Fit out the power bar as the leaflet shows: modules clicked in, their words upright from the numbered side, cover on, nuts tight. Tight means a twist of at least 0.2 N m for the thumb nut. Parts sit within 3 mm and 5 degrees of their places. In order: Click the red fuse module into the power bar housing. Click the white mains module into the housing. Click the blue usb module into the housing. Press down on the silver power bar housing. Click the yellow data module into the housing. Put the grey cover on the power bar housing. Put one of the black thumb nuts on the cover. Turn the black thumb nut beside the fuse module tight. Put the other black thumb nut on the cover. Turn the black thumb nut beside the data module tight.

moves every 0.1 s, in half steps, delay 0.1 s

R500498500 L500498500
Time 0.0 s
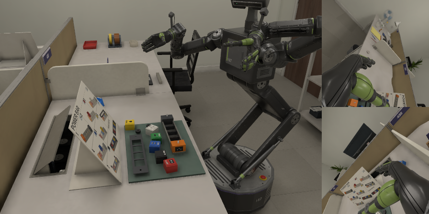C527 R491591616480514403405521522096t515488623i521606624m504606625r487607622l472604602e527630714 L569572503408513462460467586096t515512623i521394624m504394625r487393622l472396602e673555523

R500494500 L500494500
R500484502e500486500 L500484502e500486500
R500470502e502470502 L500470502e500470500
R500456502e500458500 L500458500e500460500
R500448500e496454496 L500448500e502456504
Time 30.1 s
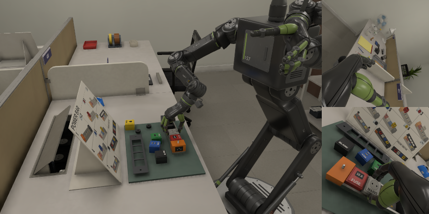C527 R514667521499600498402499482038t514521624i524574626m507575625r490543556l478542551e522612602 L565542414408513463460467586096t515512623i521394624m504394625r487393622l472396602e670524435

Rt501513498i499494499m499494499
Rt500499500i499501500m500501500
Rt500497500i500503500m500503500
Rt500496500i500505500m500505500
Rt500491500i500509500m500509500r500498503l500500502
Rt501493500i500506500m500505500r500498506l501498505
Rt501497500i500501500m500501500r500500505l500499503
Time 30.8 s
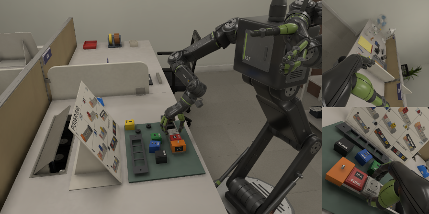C527 R514667521499600498402499482050t514515624i524580626m507580625r490542557l478542551e522612602 L565542415408513463460467586096t515512623i521394624m504394625r487393622l472396602e670524435

R502498502r500499503l501498505
R502488502r500500502l500500503
R502472502t500501500r500500502l500500502
R496456498500502500500r500500502l500500502
R487444489500506500500t500499500i500501500m500501500r500500502e483478483
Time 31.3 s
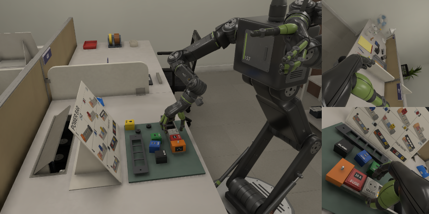C527 R514664521499600498402499482054t515512624i524581626m507581625r490541563l478540557e522611602 L565542415408513463460467586096t515512623i521394624m504394625r487393622l472396602e670524435

R466458468500514500500r500500502e484482457
R441482445502522500500t500498500i500503500m500502500r500500502e489494430
R429496433502526500500l501499501e496498414
R429502431502526502500t500498500m500502500r500499501e500496412
R443518447500522502500
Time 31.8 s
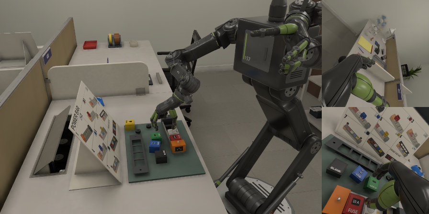C527 R502656510500600499400499498057t515511624i524583626m507583625r490541566l478540559e519608588 L565542415408513463460467586096t515512623i521394624m504394625r487393622l472396602e670524435

R464536468500514502500
R483538487500506502500
R496532498
R500518504
R500506504
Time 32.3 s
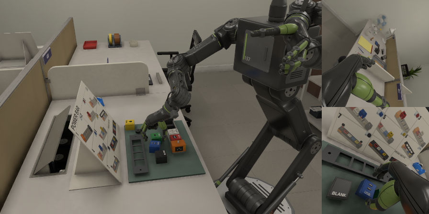C527 R493664501499600500400499509059t515510624i524584626m507584625r490540566l479539560e521610576 L565542415408513463460467586096t515512623i521394624m504394625r487393622l472396602e670524435

hold
hold
R502508502498502500500
R504518502t500506500i500495500m500494500
R504522502t500502500i500499500m500498500
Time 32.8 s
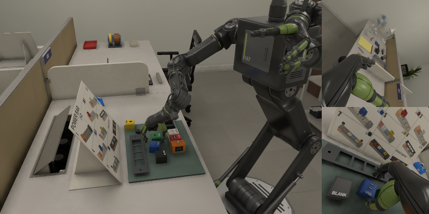C527 R493666501499600499400499510059t515510624i524584626m507584625r490540566l479539560e521611577 L565542414408513463460467586096t515512623i521394624m504394625r487393622l472396602e670524435

R500520502t501515499i499494500m499493499r500500499l500500499
R500512502t500504500i500495500m500495500r499500500l500501500
Rt500504500m500495500r499500500
Rt500496500i500494499m500501500r500500501
R500498504t500511498i500494499m500495499r501500500l500500499
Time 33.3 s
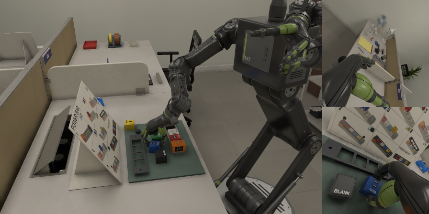C527 R494671501499600499401499510044t515518624i524577626m506577625r490540566l479539560e523613576 L565542414408513463460467586096t515512623i521394624m504394625r487393622l472396602e670524435

Rt502531492i499485497m499485496r500500497l500500498
Rt505548481i498477494m499477492r500500497l501500497
Rt506548478i497474492m499476491r500500497
Rt506546479i497473492m499476491r500500497l501501498
R500496502t504540484i497476494m500478493l500500498
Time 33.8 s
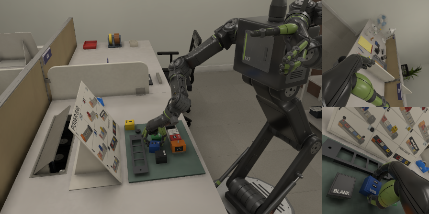C527 R494671501499600499401499510038t515521624i524575625m506575625r490540563l479540557e523613576 L565542415408513463460467586096t515512623i521394624m504394625r487393622l472396602e670524435

R500486502t503533489i498482496m500483495r500500497l500500498
R502470502t502525493i499486497m500487496r500500497l500500498
R502448502t501518496i500490498m500490497l500501498e486476501
R502432504t501513498i500492499m500493499r500501497l500501498e482468503
R509430518500498500500t501510498i499494499m500495499l500501498e481472517
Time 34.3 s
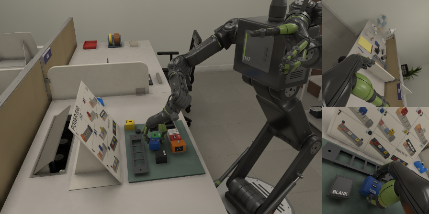C527 R494665501498600499401499510039t515520624i524575625m506575625r490540559l479540554e521610577 L565542415408513463460467586096t515512623i521394624m504394625r487393622l472396602e670524435

R520440535500492500500t501508498i499496499m500496499l500501498
R535462560500484500500t501510498i499494499m500495499r500501499
R546484582500480498500t501516497i499491499m500493498r500502499
R553496592500478498500t502526494i499487498m500488497
R552500590500478500500t503536488i498482495m499483494e507490600
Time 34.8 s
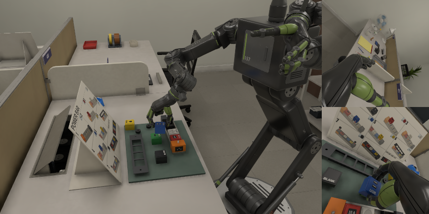C527 R501652513498600499400498500040t515519624i524574625m506575625r490542557l478542551e518606591 L565542414408513463461467586096t515512623i521394624m504394625r487393622l472396602e670524435

R548506582500480500500t503534489i498482495r499501500
R539512568500482498500t503532490i498483496m499484495
R524520541t503530492i499484497m500486496
R509524516502496500500t502527493i499487498m500488497r500500499
R502516504t502522495i499489498m500490497
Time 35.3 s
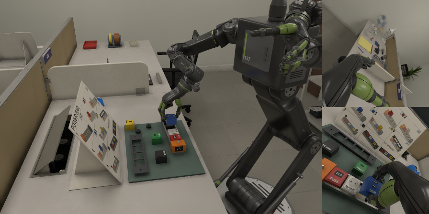C527 R512655532499600498401498483039t515520624i523574625m506574625r490543557l478542551e521605614 L565542415408513463461467586096t515512623i521394624m504394625r487393622l472396602e670525435

Rt501517497i499492499m500492498l500500499
Rt501512498i500493499m500494499
Rt501510498i500495499m500495499
R502500502t501512498i500494499l501500500
R500508502t502518496i499491498m499492497r500500501l501500501
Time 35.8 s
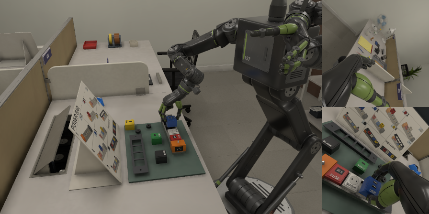C527 R512657533499600499402498482040t515519625i524574626m507575626r490543556l478542551e522605614 L565542415408513463460467586096t515512623i521394624m504394625r487393622l472396602e670524435

R498518502500498498500t502528493i498486497m499487496
R500526502t505543484i497478494m499479493
R500530502t506551476i497473491m499475490
R502528502i498472491
R502526502t506551475m500474489r500500499e502504500
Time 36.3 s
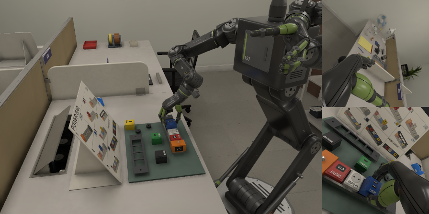C527 R512663533500600499402499482038t515520624i523574625m506574625r490543557l478542551e523607614 L565542415408513463460467586096t515512623i521394624m504394625r487393622l472396602e670524435

R502526502t506549477m500475490
R502528502t505544481i497476493m499478492l500500499
R502528502t504538486i497480495m498481494r500501499
R502532502t503531490i498484496m499484495
R502526504t503528492i499486497m500486496
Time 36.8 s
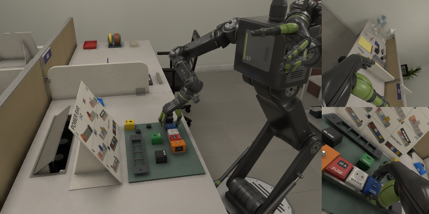C527 R512668533499600498402498482038t515521624i524574625m506574625r490543556l478542551e524609614 L566542415408513463460467586096t515512623i521394624m504394625r487393622l472396602e670524435

Rt503527493m500487497
Rt504534489i498483496m500484495
R502522504t505542484i498479494m500480493
R502516504t506548479i498475493m500477491
R502506504t507551477i498474492m499475491
R502500504t506551476i497473492
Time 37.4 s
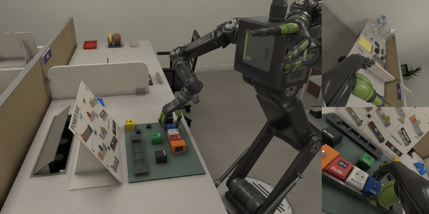C527 R512668533499600498402499482038t515520624i524573625m507574625r490543555l478542550e524609614 L566542415408513463461467586096t515512623i521394624m504394625r487393622l472396602e670524435

R502494502500498500500t506550477i496474492
R502492502t505546480i497476493m499477491
Rt504541484i498479494m500480492
Rt503536488i499481496m500482494
Rt503533490i498483496m500484495
R502494502t502524494i499488497m500488496
Rt500508499i499496499m500496499
Rt500499500i500501500m500501500
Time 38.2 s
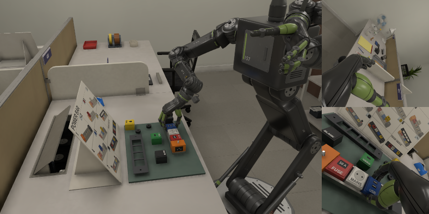C527 R512668533499600499402499481039t515520624i524574626m507574625r490543555l478542550e524609614 L565542415408513463460467586096t515512623i521394624m504394625r487393622l472396602e670524435

Rt500497500i500503500m500503500
Rt500496500i500505500m500504500
Rt500491499i500509499m500509499r500498504l500498504
Rt500494500i500506500m500506500l500499503
Rt500497500i500501500m500501500r500498507l501498506
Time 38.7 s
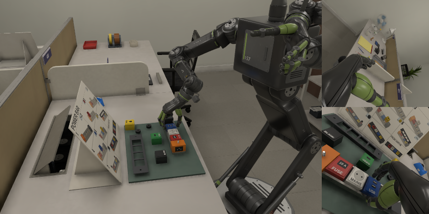C527 R512667533499600499402499481054t515513624i524582625m507582625r490542557l478541552e524609614 L565542415408513463460467586096t515512623i521394624m504394625r487393622l472396602e670524435

R500498502t500501500l501499503
R502486502r500500502l500500502
R500470502r500500502l500500502
R494454504r500500502
R480446507500502500500m500501500e486468507
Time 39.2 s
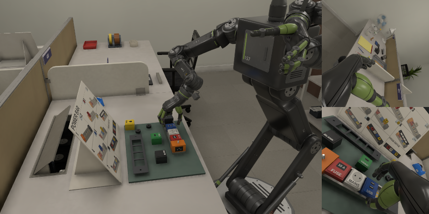C527 R512663533499600499402499481054t515512624i524581625m507581625r490541563l478540557e523608615 L565542415408513463460467586096t515512623i521394624m504394625r487393622l472396602e670524435

R451462516500504500500i500501500r500500502l500500502
R419482526500506500500t500499500m500502500
R403496531500506500500r500499501l501500501
R397498533500506500500t500498500i500502500r500499501
R399498533500506500500
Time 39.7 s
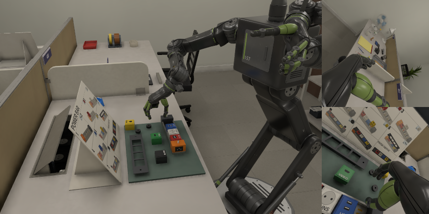C527 R493657538499600499401499485055t515512624i524582625m507582625r490540566l479539559e522600619 L565542415408513463460467586096t515512623i521394624m504394625r487393622l472396602e670524435

R399496533498506502500t500498500m500502500
R401498531498506502500i500501500e492482500
R405500531500506502500
R427518524500506502500
R455538516
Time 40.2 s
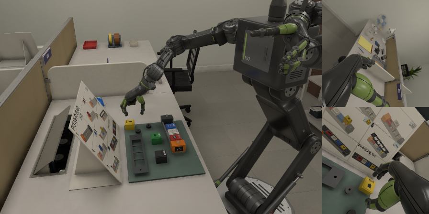C527 R465657547499600499400499491059t515510624i524584625m507584625r490540566l479539559e520595621 L565542415408513463460467586096t515512623i521394624m504394625r487393622l472396602e670525435

R480542507
R496530502
R502516500
hold
hold
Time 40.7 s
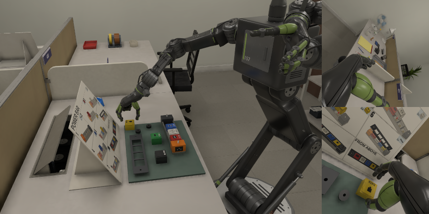C527 R461666548499600498400498492059t515510624i524584625m507584625r490540566l479539559e520599618 L565542415408513463460467586096t515512623i521394624m504394625r487393622l472396602e670525435

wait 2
R502508502
R504518502502500500500t500507500i500494500m500494500
R502522500t500506500i500498500m500498500
R502522500t501522497i499490499m499490498r500501498l500500499
R502512500t500504500i500495500m500495500r500501500l500500501
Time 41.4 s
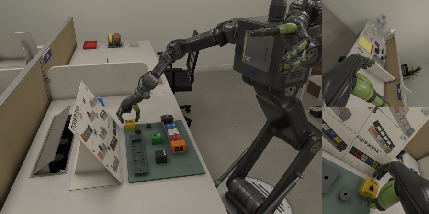C527 R461669548499600499400498492051t515514624i524580625m507581625r490540566l479539559e521600617 L565542415408513463460467586096t515512623i521394624m504394625r487393622l472396602e670525435

Rt500498500i500495500m500495500
R500498502t501510498i500494499m500495499r499500500l500499500
Rt503533490i499485497m499487496r500500497l500500497
Rt506550478i498478494m499479492
Ri497476494m499478492r500500497l501500497
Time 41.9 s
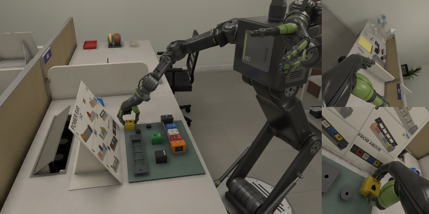C527 R461671548499600499400499492040t515521623i524576625m506576625r490541565l479539559e521601617 L565542415408513463460467586096t515512623i521394624m504394625r487393622l472396602e670525435

Rt506548478i497474493m499476492r500500497l501501498
Rt505544481i498476494m499478493l501501498
R502496502t504538485i499479495m500481494r500500497l500500498
R502486502t502530490i499483497m501485496r500500497l500500498
R500470500t501523494i499488498m500489497l500500498
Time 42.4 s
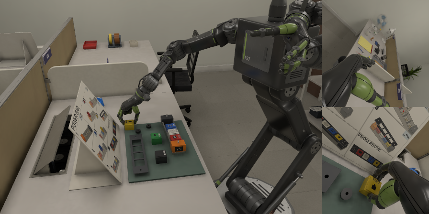C527 R461671548499600499400499492038t516522624i524576625m506576625r490541561l479540555e521601617 L565542415408513463460467586096t515512623i521394624m504394625r487393622l472396602e670525435

R500444500t500514497i499492499m500493499r500501497l500501498e492472510
R504428500500496500500t500510498i499494499m500495499l500501498
R510428502500482500500t500509498i499495499m500496499
R520442499500464498500t501514497i499493499m500494498r499501499l500501499
R530466499500442498500t502523494i499489498m500490497r499502499
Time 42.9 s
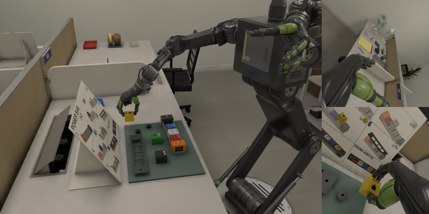C527 R462657548498600499401498486040t515520624i524576625m506576625r490541557l478541552e520595621 L565542415408513463460467586096t515512623i521394624m504394625r487393622l472396602e670525435

R540488498500424498500t503534489i499483496m499484495
R544498498502418498500t504540485i498480495m499481494
R544498498500418498500e507468526
R540498496500420498500t504538486e503470516
R538498498500424500500t504533488i499482496m500483495e500486506
